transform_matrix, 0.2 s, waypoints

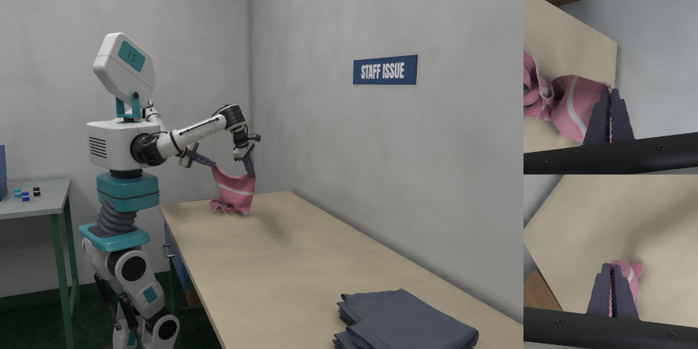R 596 -137 1007, 40 11 -91, -83 -37 -41, 5. L 518 75 1039, 88 -11 -46, 47 4 88, 4. Base. Camera -674 -1685 1441, 64 74 -21, 76 -65 -2
right matrix: 0.383 -0.834 0.397 0.596 -0.922 -0.372 0.108 -0.137 0.057 -0.407 -0.912 1.007; gripper: 0.005
left matrix: 0.077 0.471 0.879 0.518 0.994 0.035 -0.106 0.075 -0.081 0.882 -0.465 1.039; gripper: 0.004
base: 0.000 0.000 0.000

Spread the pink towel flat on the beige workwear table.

right matrix: 0.348 -0.827 0.441 0.592 -0.935 -0.338 0.104 -0.135 0.063 -0.449 -0.891 1.037
left matrix: 0.102 0.484 0.869 0.522 0.991 0.032 -0.134 0.081 -0.092 0.875 -0.476 1.066
